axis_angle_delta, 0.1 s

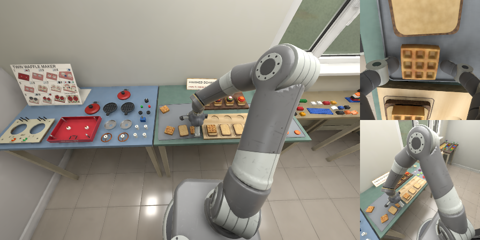R 522 79 23, 2 0 -100, 99 12 2, 63, tips 0 -44 169, 30 123 159, 0 42 172, -30 124 157. Base. Camera 15 159 778, 61 2 -79, 4 -100 0

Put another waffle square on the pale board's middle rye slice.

position: 0.0 0.0 0.0; rotation: -0.20 -0.89 0.41 0.1; gripper: 6.3; thumb: 0.0 0.1 -0.1; index: 0.0 0.2 -0.2; middle: 0.0 -0.2 -0.3; ring: 0.0 0.0 0.0
base: 0.0 0.0 0.0
